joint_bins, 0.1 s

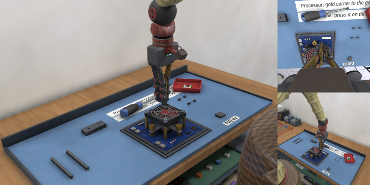R joints -11 13 36 98 0 31 -1, 528 102 104, 0 0 -100, 22 -98 0, 7. Torso joints 253. Camera -304 622 596, 80 -41 -43, -48 -88 -4

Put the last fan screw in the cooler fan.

128 128 128 128 128 128 128 0 128
